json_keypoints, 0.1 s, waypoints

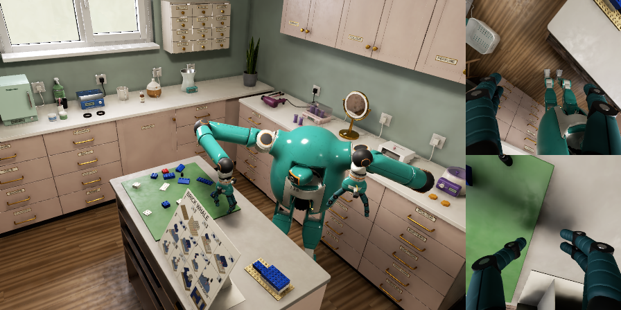R 349 -355 82, 0 0 -100, 32 95 0, 54, tips 0 -36 146, 12 34 147, -12 35 147. L 399 183 266, 0 -1 -100, 0 -100 1, 126, tips 0 75 145, 12 -74 147, -12 -74 147. Base. Camera 1561 -2 1105, -84 -22 -50, -28 96 5
{"right": {"points": [348.6, -354.5, 201.6, 336.7, -389.7, 81.6, 360.7, -319.7, 81.5], "thumb": [0.0, -36.3, 145.7], "index": [11.5, 34.5, 147.0], "middle": [-11.5, 35.1, 146.6]}, "left": {"points": [399.4, 184.0, 385.8, 399.4, 110.3, 266.2, 399.3, 256.3, 265.4], "thumb": [0.0, 75.1, 145.4], "index": [11.5, -74.0, 146.6], "middle": [-11.5, -74.0, 146.6]}, "base": [0.0, 0.0, 0.000]}

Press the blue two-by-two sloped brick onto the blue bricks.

{"right": {"points": [258.4, -417.9, 201.4, 233.6, -446.1, 81.5, 281.4, -389.0, 81.3], "thumb": [0.0, -36.8, 145.7], "index": [11.5, 34.8, 147.0], "middle": [-11.5, 34.9, 146.7]}, "left": {"points": [399.5, 183.9, 386.2, 399.5, 110.2, 266.5, 399.5, 256.3, 265.8]}, "base": [0.1, 0.0, 0.000]}
